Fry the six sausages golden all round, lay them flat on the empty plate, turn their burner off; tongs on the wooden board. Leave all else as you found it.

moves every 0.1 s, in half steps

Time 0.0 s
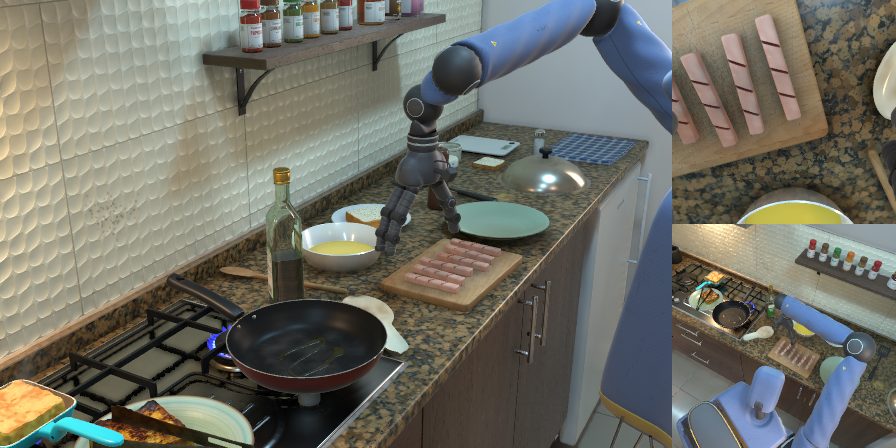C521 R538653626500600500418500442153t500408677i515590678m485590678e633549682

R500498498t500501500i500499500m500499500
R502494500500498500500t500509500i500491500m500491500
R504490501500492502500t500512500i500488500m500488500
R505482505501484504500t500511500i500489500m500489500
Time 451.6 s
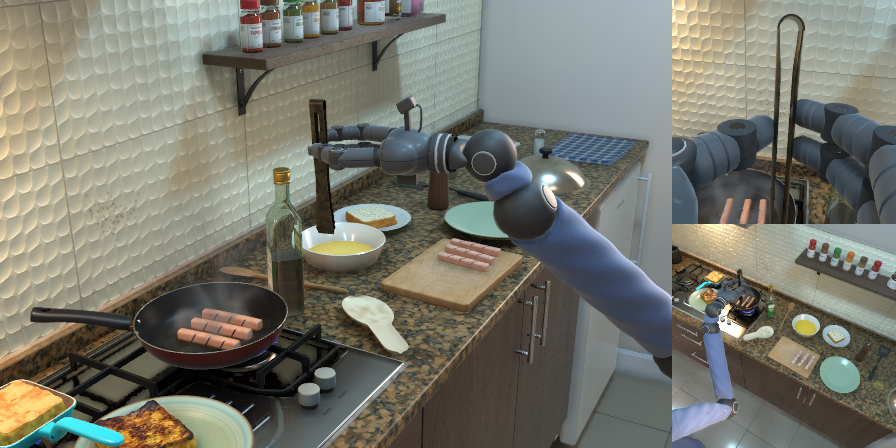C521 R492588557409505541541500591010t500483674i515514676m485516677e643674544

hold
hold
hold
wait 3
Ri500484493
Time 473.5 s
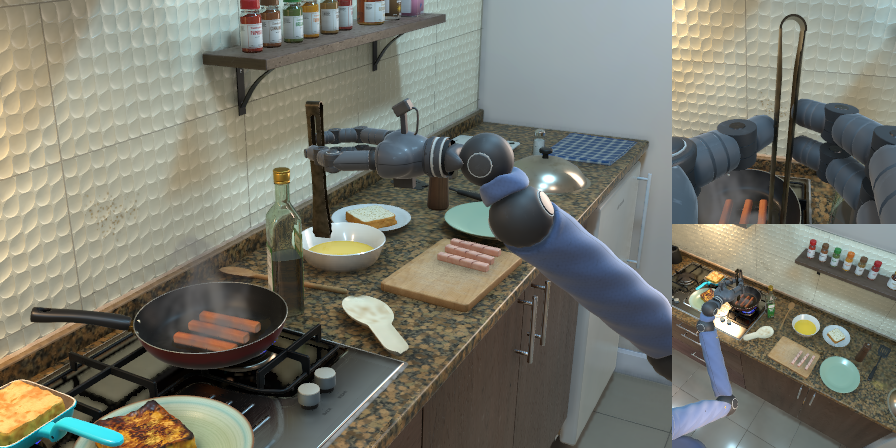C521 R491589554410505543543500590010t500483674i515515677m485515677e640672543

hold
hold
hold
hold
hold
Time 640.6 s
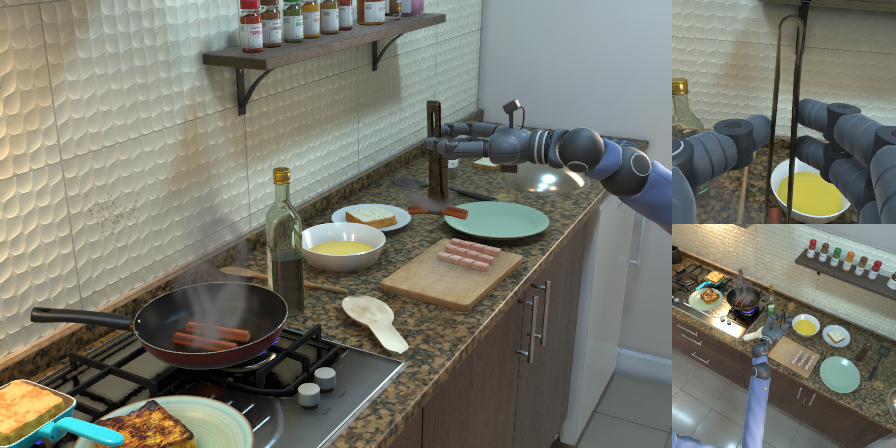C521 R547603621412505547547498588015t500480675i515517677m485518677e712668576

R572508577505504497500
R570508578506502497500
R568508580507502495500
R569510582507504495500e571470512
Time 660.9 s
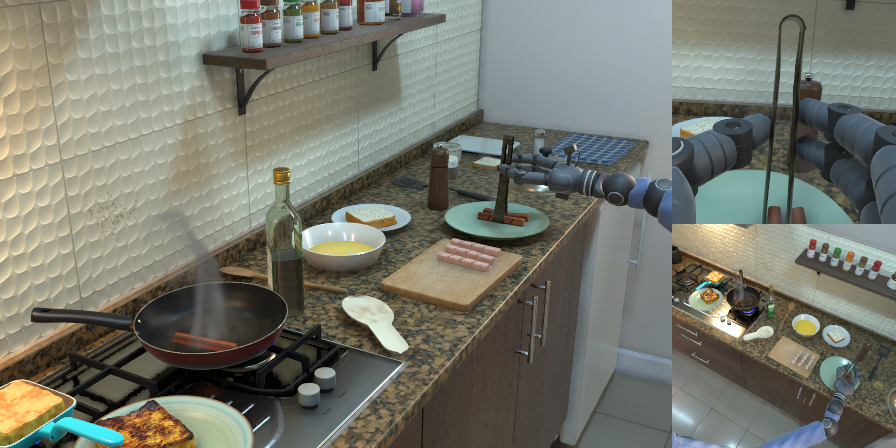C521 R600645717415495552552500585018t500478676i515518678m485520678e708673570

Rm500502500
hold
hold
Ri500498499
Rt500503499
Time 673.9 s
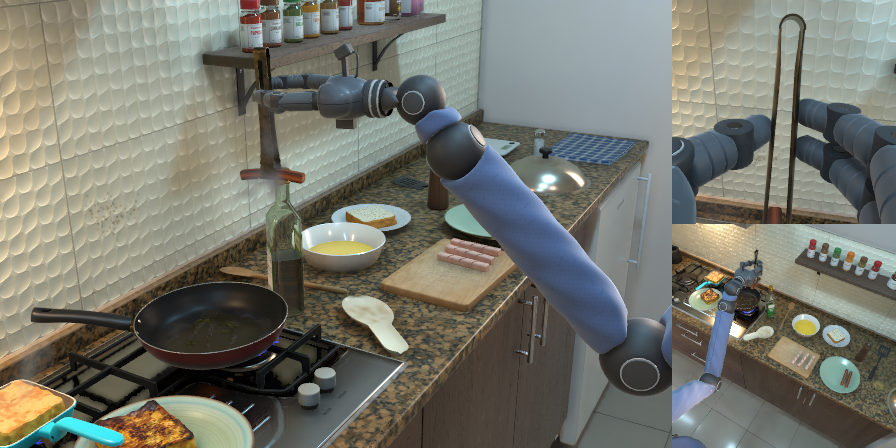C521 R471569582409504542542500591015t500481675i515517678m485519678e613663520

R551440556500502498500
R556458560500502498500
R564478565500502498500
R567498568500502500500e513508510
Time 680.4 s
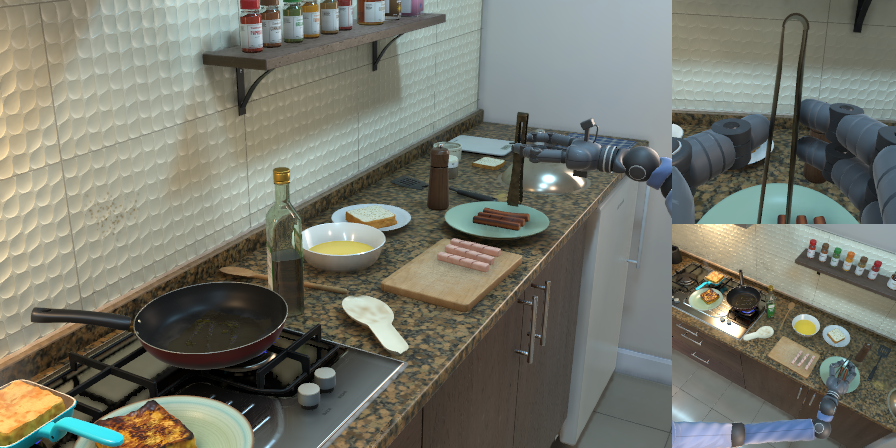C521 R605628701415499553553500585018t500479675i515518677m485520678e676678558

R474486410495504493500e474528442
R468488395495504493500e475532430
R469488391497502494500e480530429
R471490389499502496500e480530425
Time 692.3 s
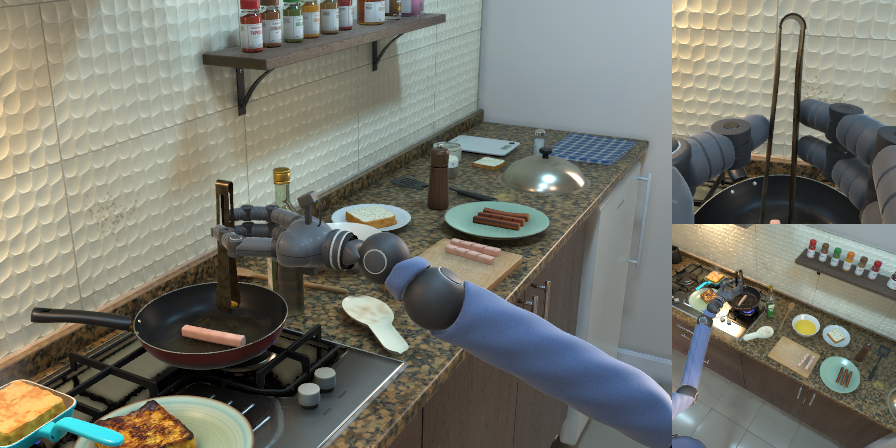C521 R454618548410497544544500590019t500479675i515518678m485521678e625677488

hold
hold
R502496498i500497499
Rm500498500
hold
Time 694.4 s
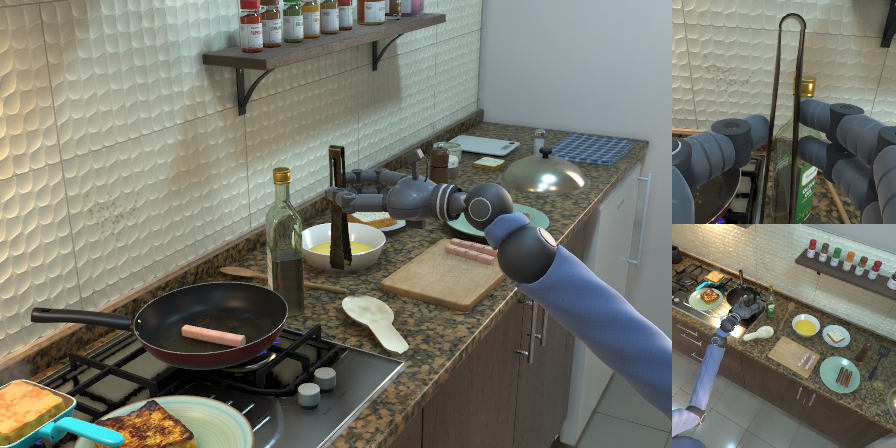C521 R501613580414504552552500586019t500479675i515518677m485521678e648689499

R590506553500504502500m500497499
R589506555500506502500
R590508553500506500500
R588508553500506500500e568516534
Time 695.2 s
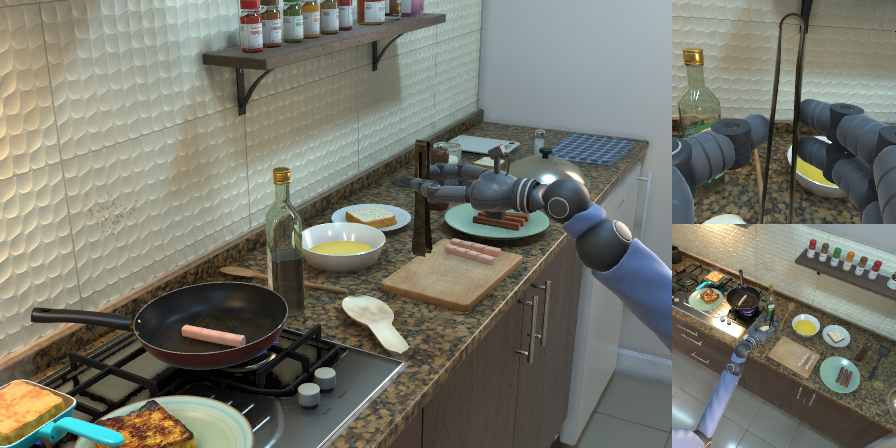C521 R540618605418504558558500582019t500479675i515518677m485521678e677696511

R590508551500504500500
R590508549502504502500
R592510551504506503500
R592508549504506503500
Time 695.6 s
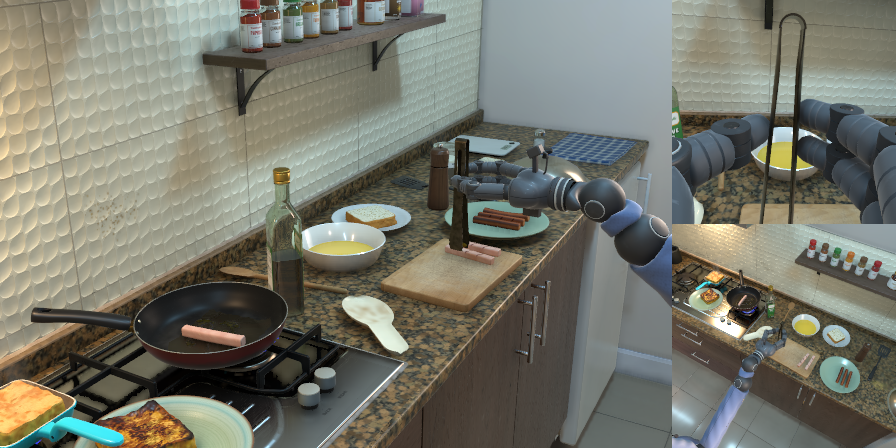C521 R560620617420502560560499580019t500479675i515518677m485521678e695697516

R592508547503504505500e590496523
R592510547503504505500e592492519
R592510547503506505500e587492512
R590508547503506505500e580490507
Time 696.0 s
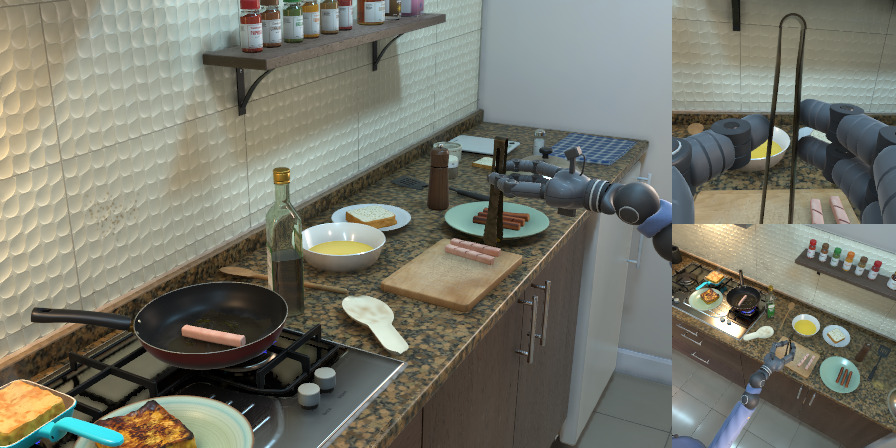C521 R580623628422499563563500578019t500479675i515518677m485521678e714696520

R589510545503504505500
R574506536504504503500i500496500
R549504523502504502500
R527500512
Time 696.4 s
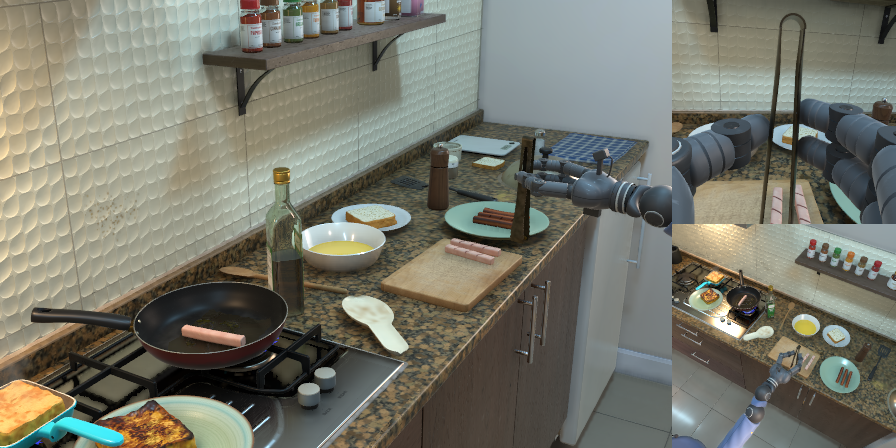C521 R593625635424496565565500576019t500479675i515518678m485521678e728694520

R510498503i500496499
hold
Ri500496498
hold
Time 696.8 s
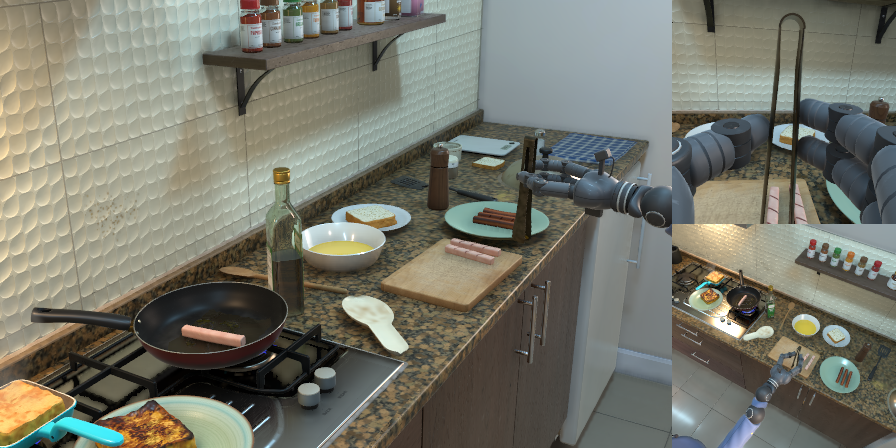C521 R594625636424496565565500576018t500479675i515518678m485521678e728694520

R498498500502500500500
R489500507
R473506518i500497498
R455514532
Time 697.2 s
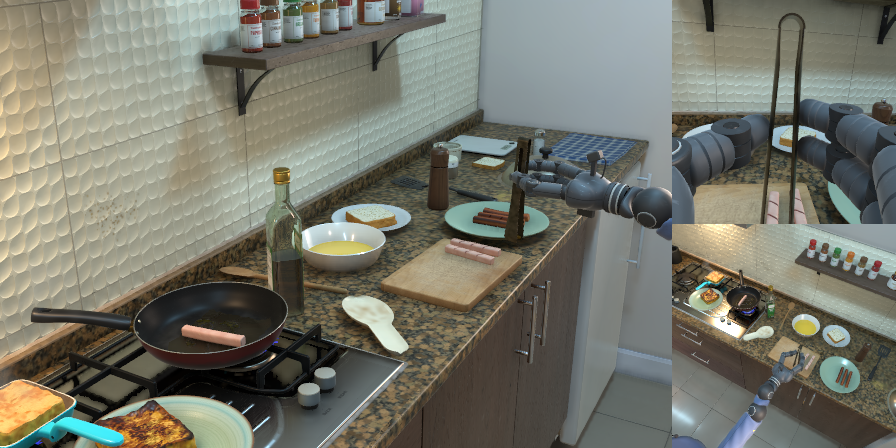C521 R589626639424495565565500576019t500479675i515518677m485521678e725694521

R444520543
R437522546
R439522546
R441520546
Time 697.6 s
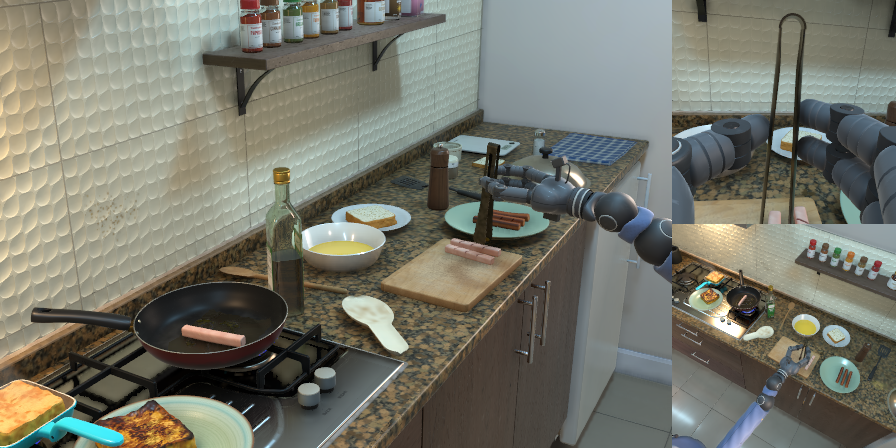C521 R576632650424495565565500576019t500479675i515518677m485521678e713694527

R451522536e461494531
R469526522e477496517
R487528508
R496530499
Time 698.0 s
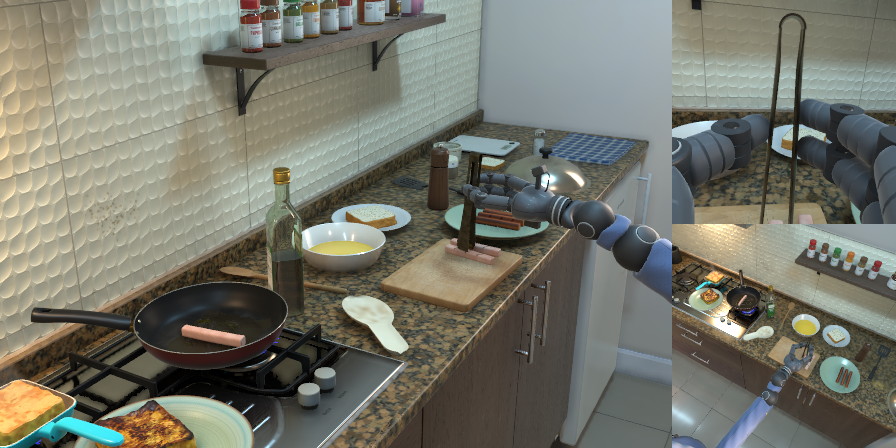C521 R570638655424495565565500576019t500479675i515518677m485521678e707694530

R501526496i500496499
R503516496
R500506498
R500500498
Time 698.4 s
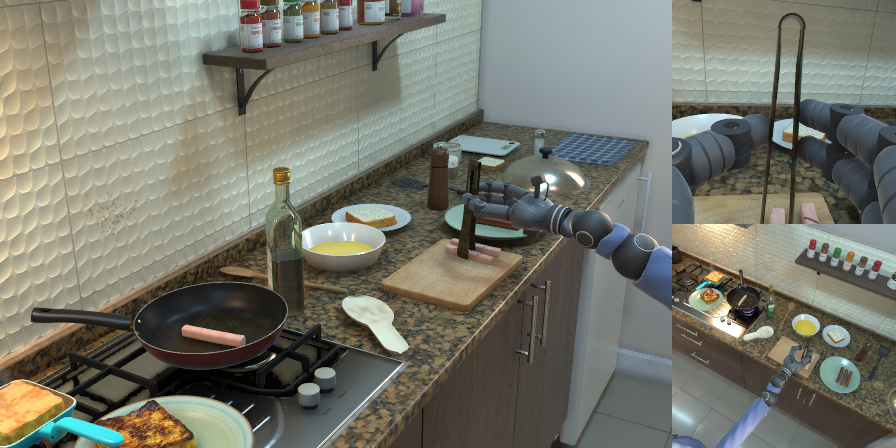C521 R569642655424495565565500576019t500479675i515518677m485521678e707694528

hold
Rt500501500i500499500m500498499
Rt500505499i500497500m500495499
Rt500510497i500493498m500492498
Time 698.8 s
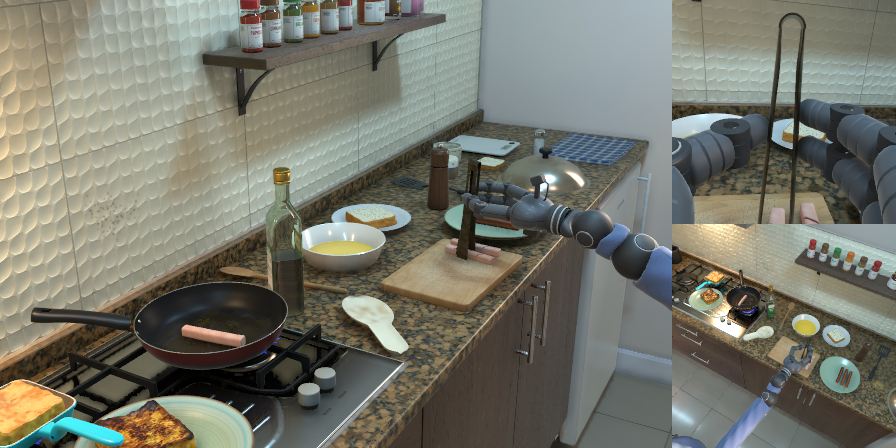C521 R569642655424495565565500576019t500478676i515519677m485521678e707694528

Rt500512496i500491497m500490497
Rt500512496i500491497m500490497
Ri500491497m500490497
Ri500491497
hold
R501494496
R500486498
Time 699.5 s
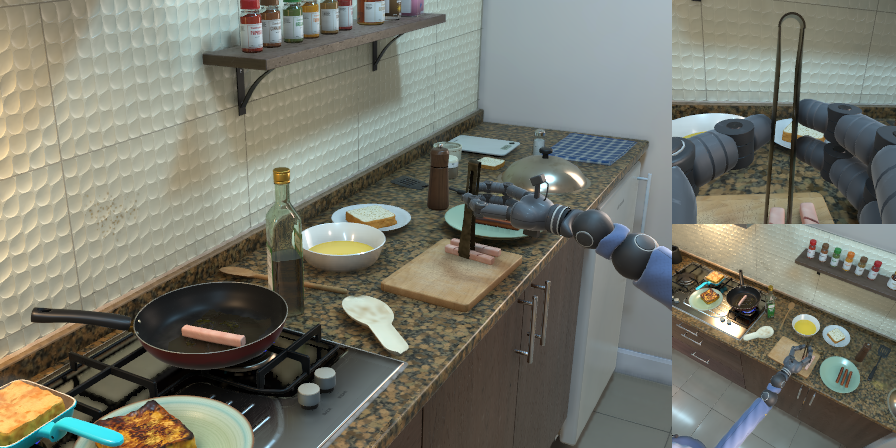C521 R569642655424495565565499576015t500481675i515517677m485519677e707694528

R502474498
R502454498
R501444496
R501450496
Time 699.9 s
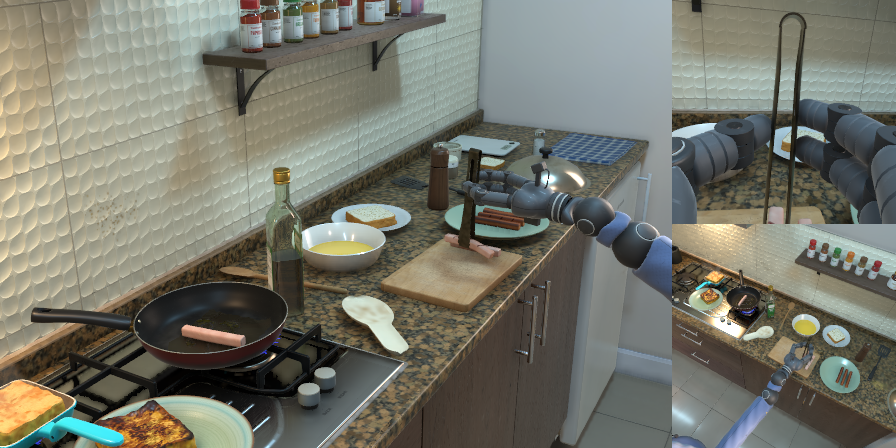C521 R569635655424495565565500576015t500481675i515517677m485518677e705693531

R501466496
R502480498
hold
hold
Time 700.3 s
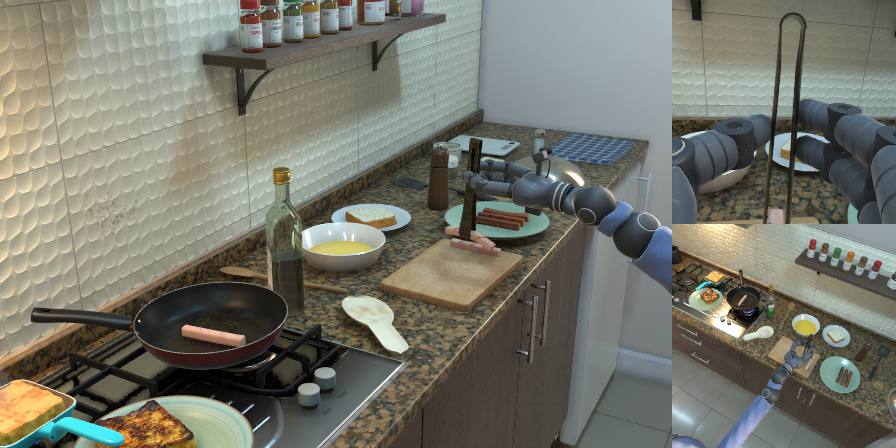C521 R569631655424495565565500576015t500481675i515517677m485518677e705693533

hold
hold
R501496496
R499496496
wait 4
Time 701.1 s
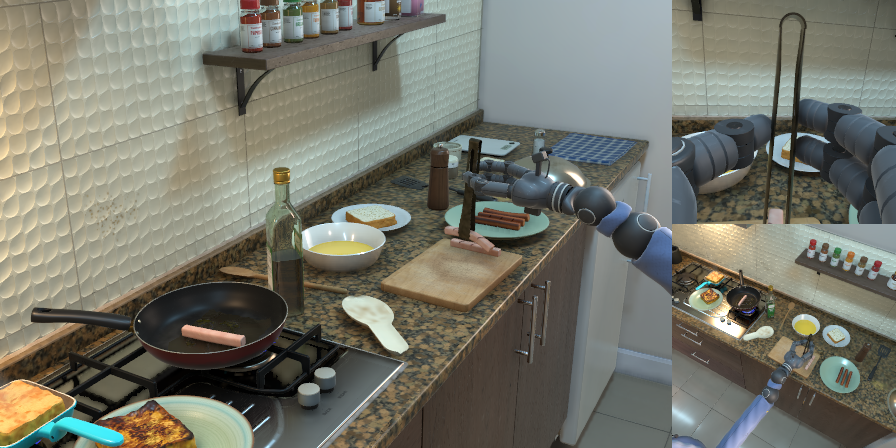C521 R569631655424495565565500576015t500481675i515517677m485518677e705693533

R492494487
R480490473498498500500e492500501
R460484452498496498500
R446478436497496495500
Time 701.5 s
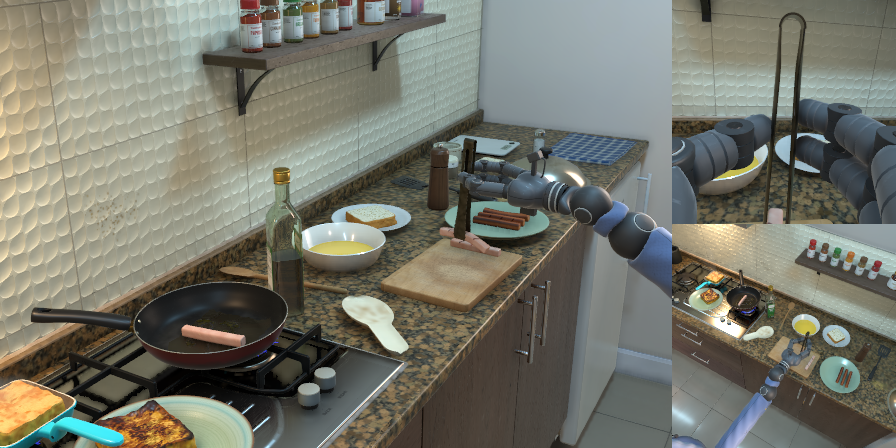C521 R564629649423496564564500577015t500481675i515517677m485518677e702693532

R434478424497496495500
R430474420497496495500
R430474420497496495500e446502482
R432474420497494495500
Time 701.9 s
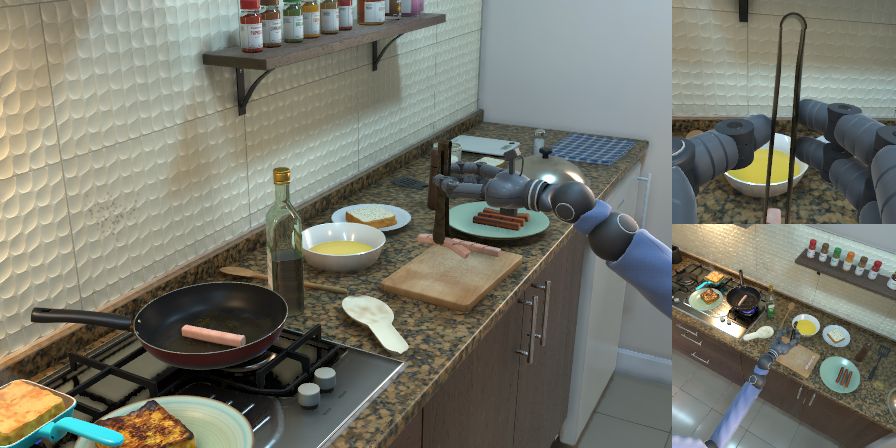C521 R550625633421501562562500579015t500481675i515517677m485518677e690694527

R433476418496494497500
R435476418498494498500
R433476416500494498500
R435476418500496500500e444498470
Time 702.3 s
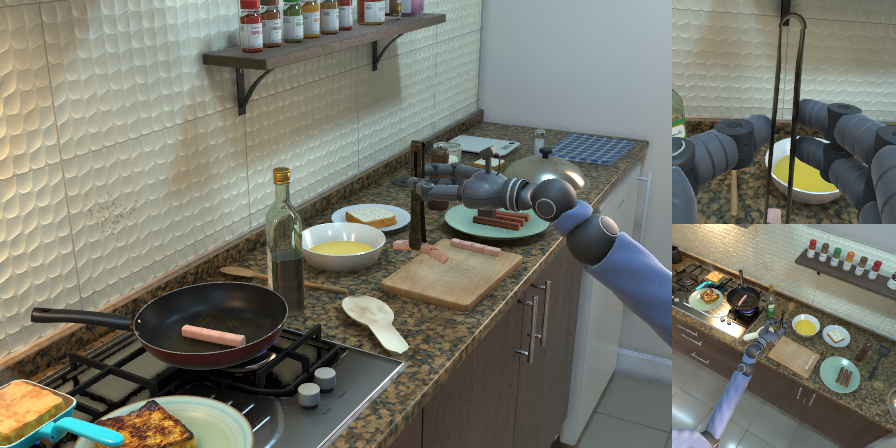C521 R535621616419504558558500581015t500481675i515517677m485518677e678694520

R433476416498496500500e444496468
R433476416500494500500
R435476416500494500500
R435476414500496500500
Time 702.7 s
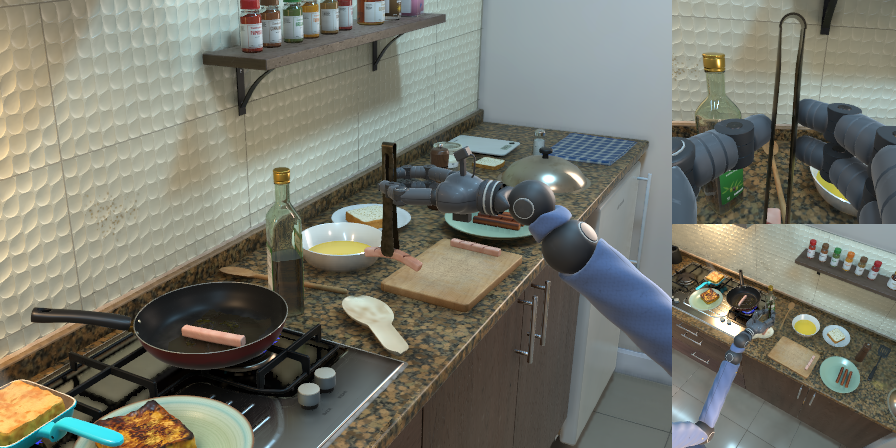C521 R521617598417504555556500583015t500481675i515517677m485518677e666693512

R435474414500496500500
R435478416500494500500e446488468
R432478422e447484474
R429478430500496500500e443482474
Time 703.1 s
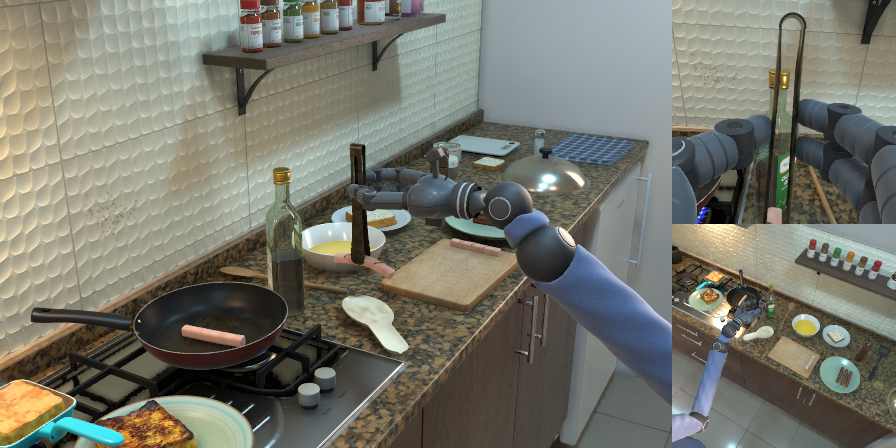C521 R508613583415504553553500585015t500481675i515517677m485518677e654691503

R422476437502494500500
R415480446500494500500
R409480459500496500500
R406482467500496500500
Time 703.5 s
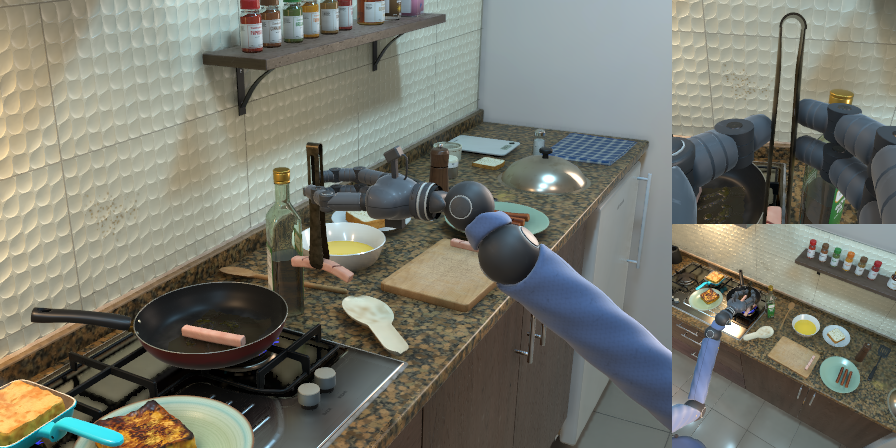C521 R490609570414504550550500587015t500481675i515517677m485518677e639685498

R407492473500494500500e440466508
R406502477502494502500
R412522482503494505500
R418540483503494506500
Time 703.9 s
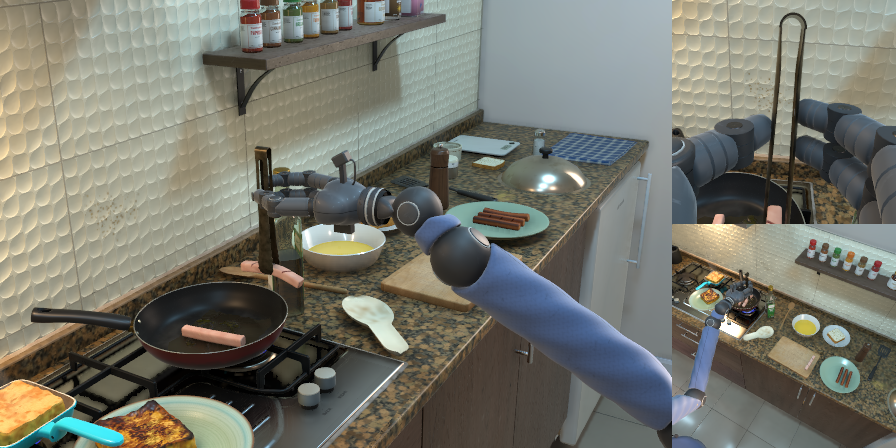C521 R466610565412502547547500588015t500481675i515517677m485518677e628678499

R421556485503494508500
R431564488505494509500e486490510
R450568493503496506500e496496514
R470566496501496504500
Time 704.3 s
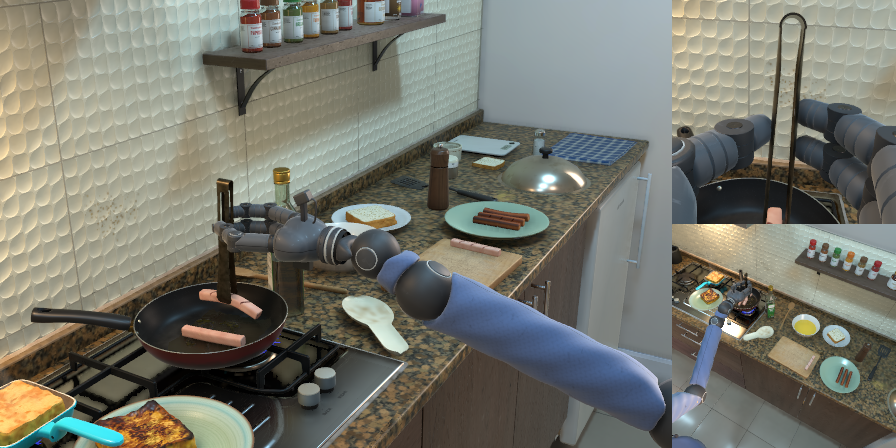C521 R451624563410496544544500590015t500481675i515517677m485518677e625677499

R488556496
R499544494
R501526492
R501514494t500508497i500493498m500494498
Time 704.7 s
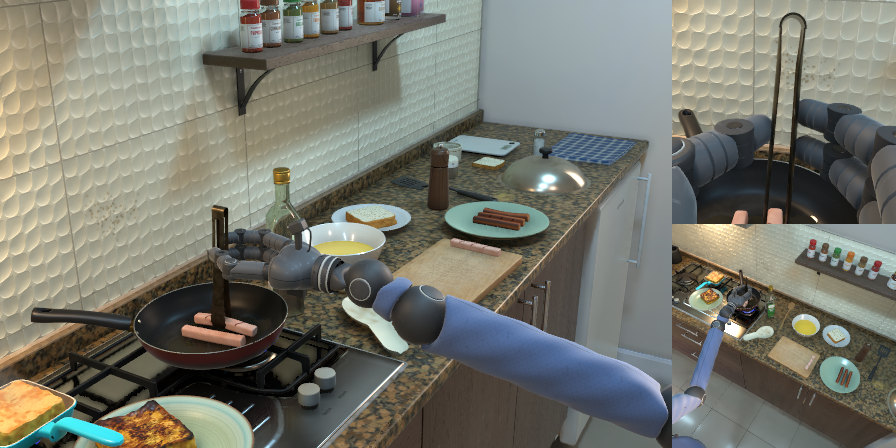C521 R449634562410495543543500590015t500481675i515517677m485518677e627678498

R501506496t500503499i500498499m500498499
Rt500499500i500501500m500501500
Rt500498500i500502500m500502500
hold
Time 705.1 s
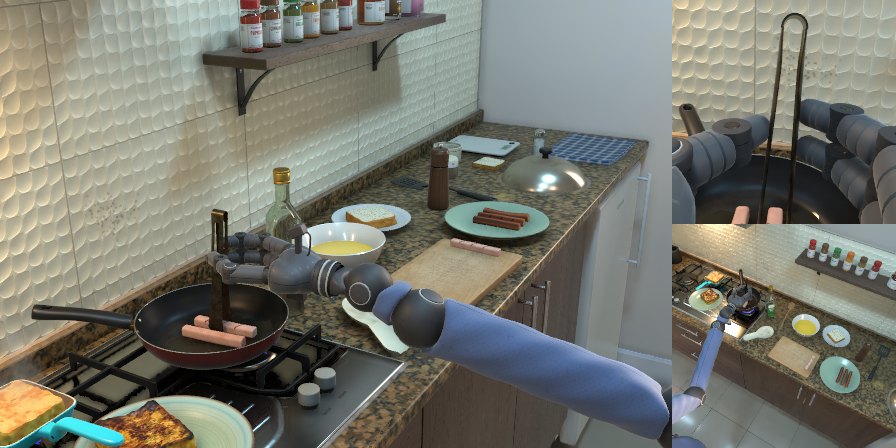C521 R449635562410496543543500590020t500477676i515519678m485521678e627678498

hold
hold
Rt500503499i500498499
R500496498m500498499
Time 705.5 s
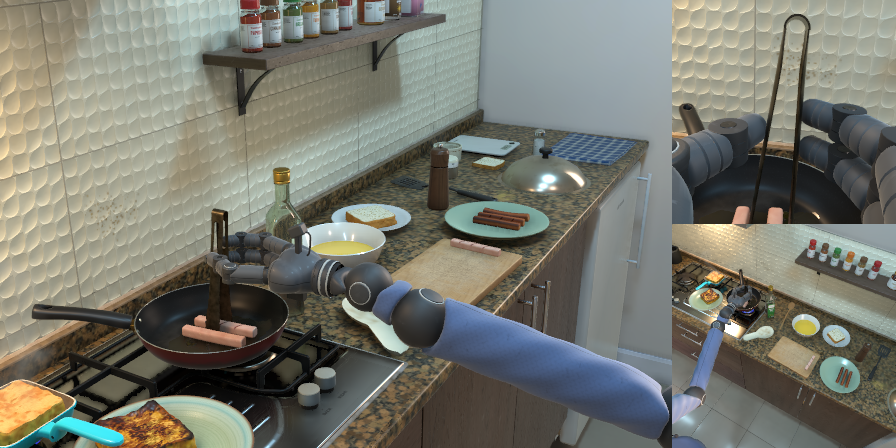C521 R449635562410496543543500590023t500476676i515521678m485522678e627678498

R500488498t500504499
R503476496t500504498i500497499m500497499
R505458495t500505498
R511444491t500505498m500496499
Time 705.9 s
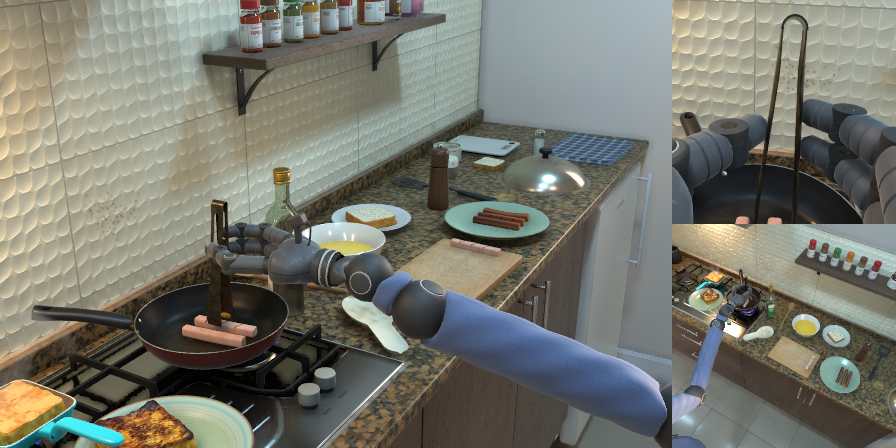C521 R449629562410496543543500590023t500477676i515520678m485523678e626677498

R530438484m500495499e502502500
R546440476t500505499i500496499e513510496
R546452476502502500500e515510492
R533466480
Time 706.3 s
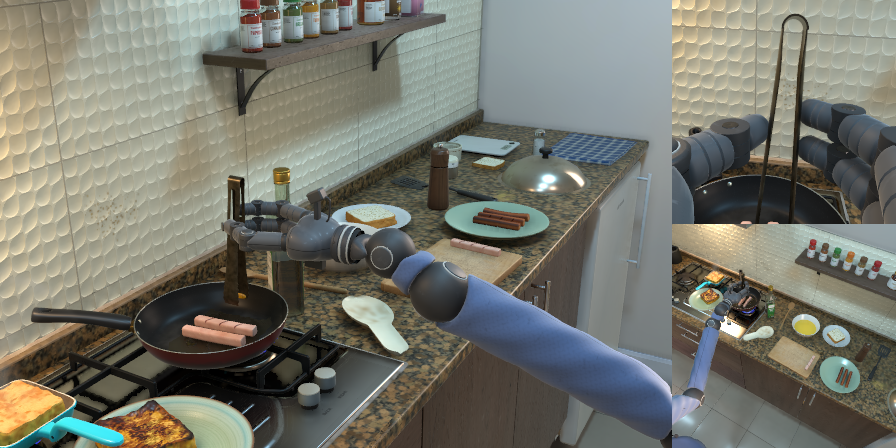C521 R458618558410496543543500590020t500478676i515520677m485521678e628679497

R516482488t500505498i500497498m500496498
hold
hold
Ri500497499m500496499
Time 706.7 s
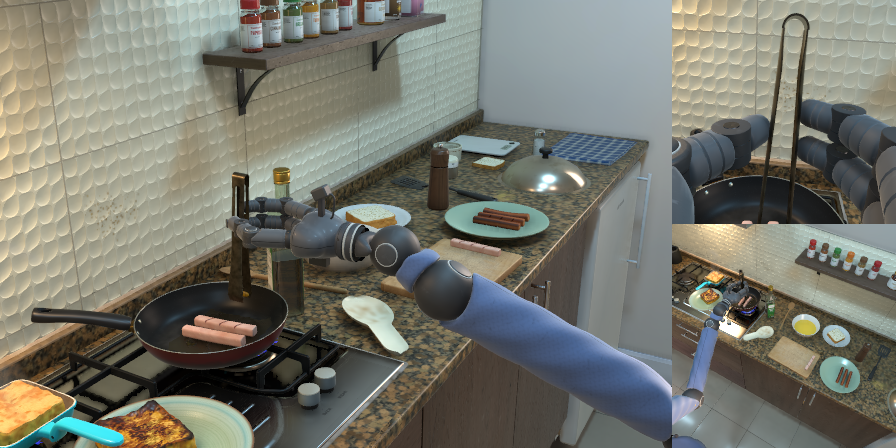C521 R459618557410496544544500590019t500479675i515519676m485520677e629680496

R503496496t500504499
R504494499
R513484508498500498500i500497500
R526470520497500494500
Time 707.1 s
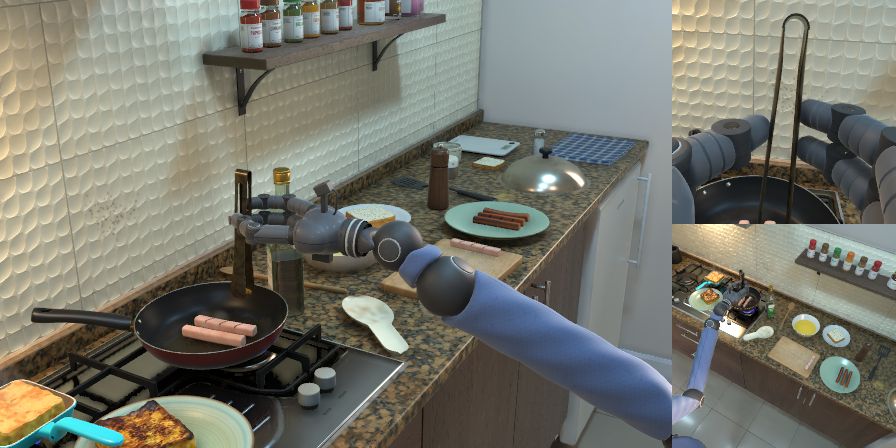C521 R461616559410497544544500590019t500479675i515519677m485520677e629680496

R545460537495502489500t500503499m500497500
R564458551493504489500
R579472557495504493500e524512532
R587492555
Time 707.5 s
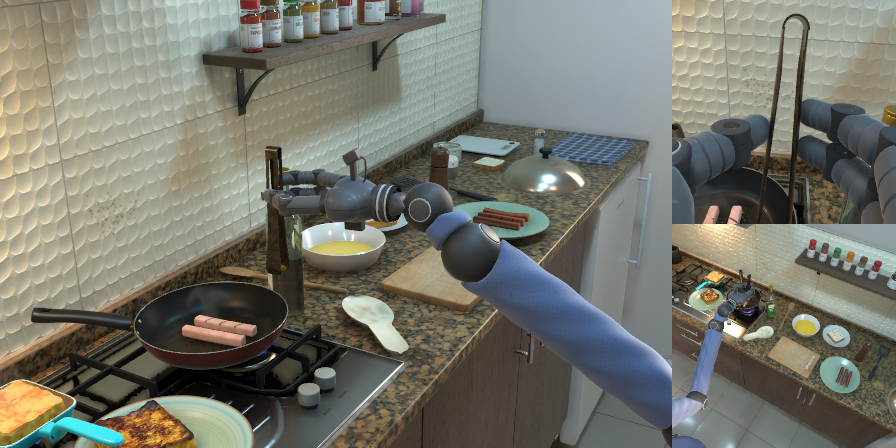C521 R475610570411504546546500589019t500479675i515519677m485521678e631681501

R589506555500502498500
R590506553500504500500
R590506553e563526527
R591506555502504500500
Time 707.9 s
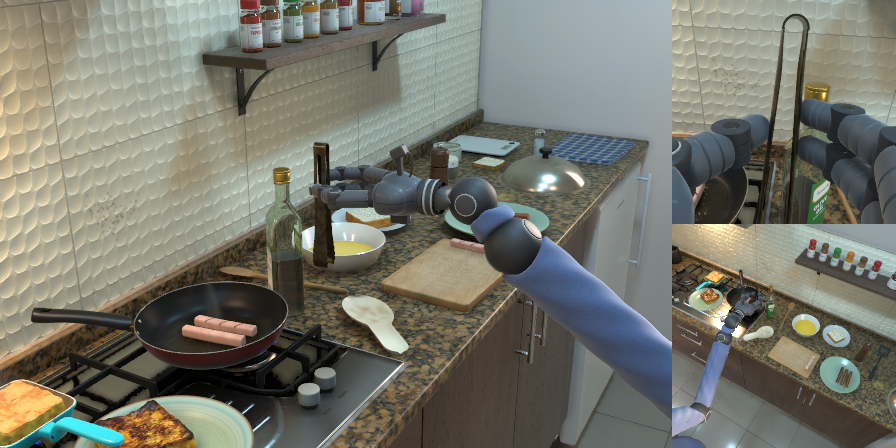C521 R495612582412505547547500588019t500478675i515519677m485521678e645687506

R591506555m500497498
R590508553500502500500
R592508553500504500500e568518532
R593506555502504498500e572516536
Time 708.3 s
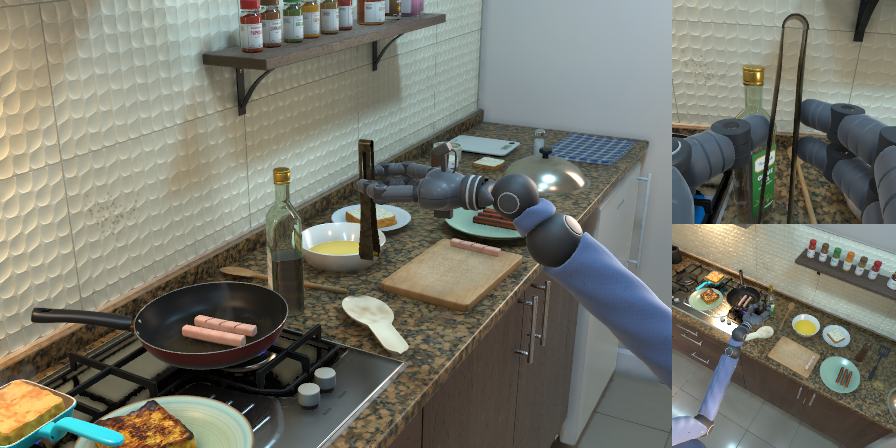C521 R515615595413505549550500587019t500478675i515519677m485521677e659692512

R592506553504504499500e572514536
R592508553506504497500e576512535
R592510551508502497500
R592510551509502495500
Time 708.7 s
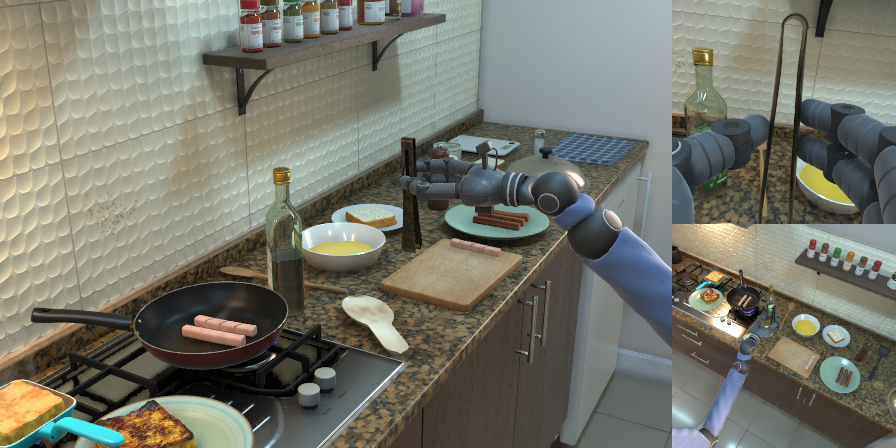C521 R535617607414504551551494586019t500478675i515519677m485521677e676694519

R592510551507504495500
R592508553507504495500t500503500m500497500
R594510553506504497500
R594510551506502499500
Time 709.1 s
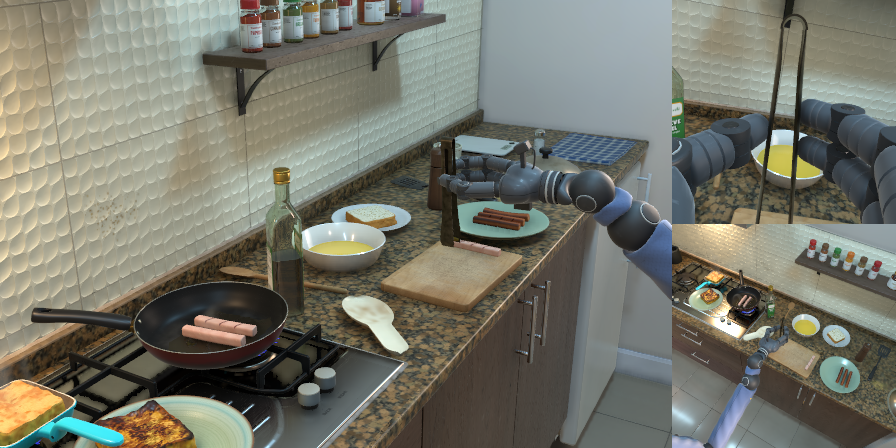C521 R552620618416505554553489584020t500478676i515519677m485521678e694695526

R592508551504502501500e591492531
R593506555501504504500t500504498e589490526
R591506555499504506500e581490515
R593508555497502508500
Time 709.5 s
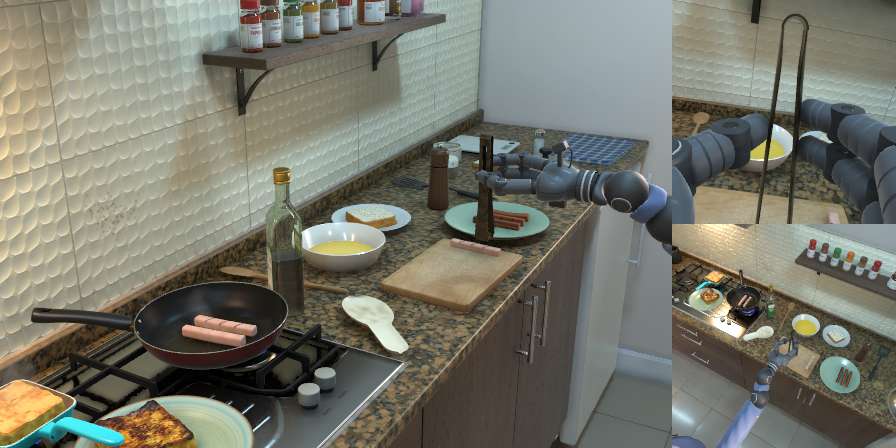C521 R572622630417502556555489583020t500478676i515519677m485521678e714693531

R592508553497502510500
R592508553494502511500
R588506553494504511500m500496498
R580506547497504510500
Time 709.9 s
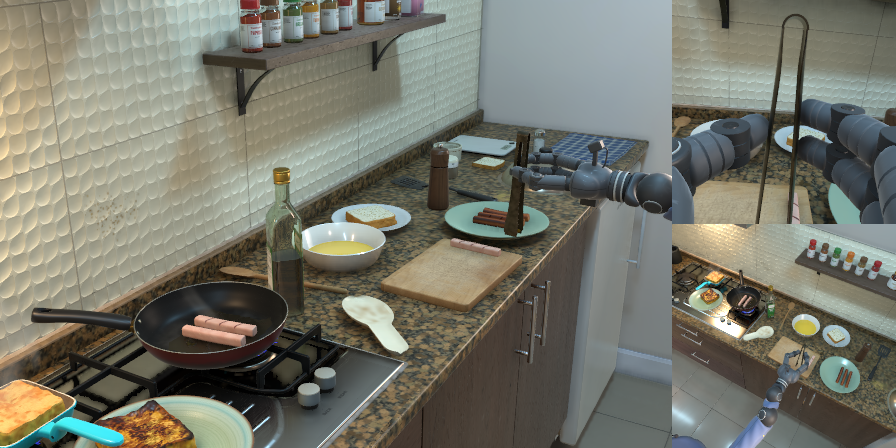C521 R593624644418497557557498582020t500478676i515519677m485521678e728691531

R560504535497502508500
R539502522t500504498m500497499
R519496509
Ri500497498
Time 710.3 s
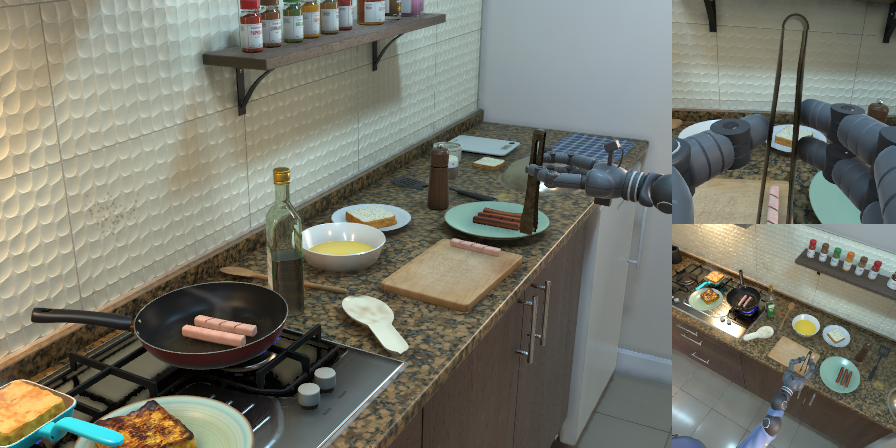C521 R601625648418496557557500582019t500478675i515519677m485520677e734690531

hold
Rt500504499
Ri500497499
R500498498
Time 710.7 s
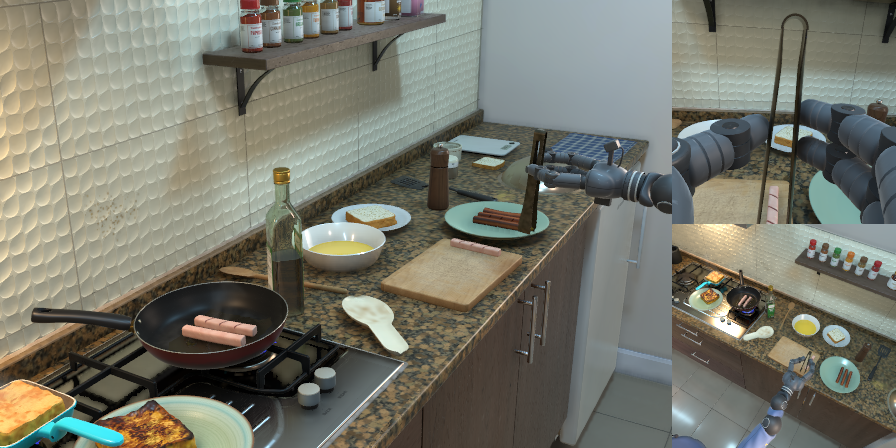C521 R601625648418496557557500582019t500478675i515519676m485520677e734690531

R492500503m500498500
R480504511i500497500
R462510523
R447516535t500504499i500497500
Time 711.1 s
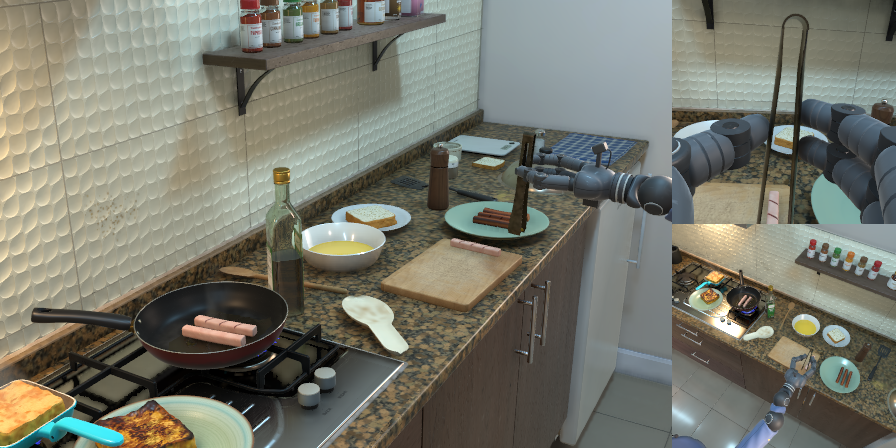C521 R596627651418496557557500582020t500478675i515519677m485521678e730690533

R436520542
R434520541
R436520540500502500500e443496531
R440520538t500504499e448496529
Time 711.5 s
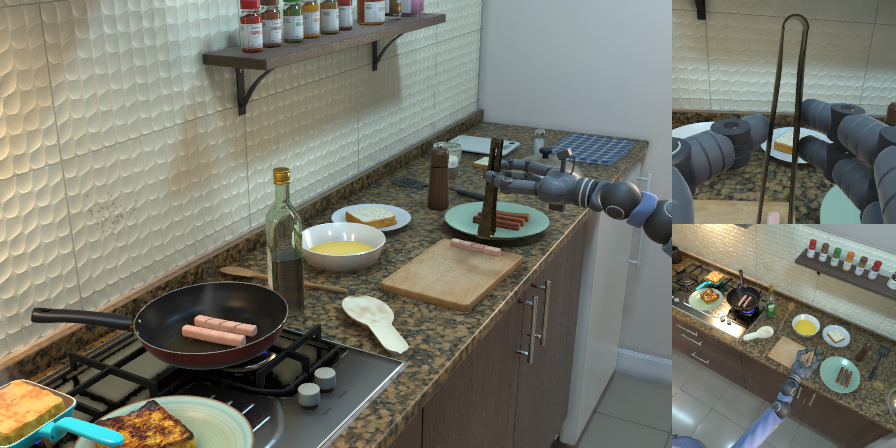C521 R580633662418496558558500582020t500478675i515519678m485521678e717690539

R458524528m500496499e461498517
R476528515e479500505
R492528503i500497498e493502495
R498528498m500496498e499504492
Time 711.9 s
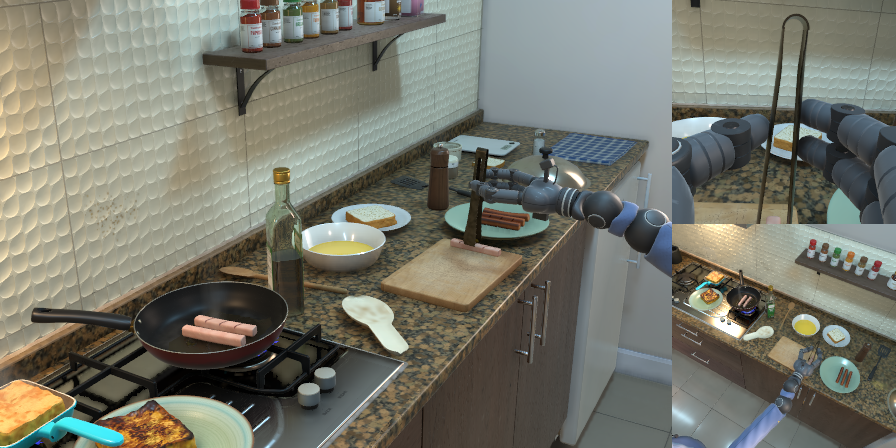C521 R575640666418496558558500582019t500478675i515519677m485521678e711690540

R503520496e501502492
R501510496i500497499e501500496
R500502498m500497499
hold
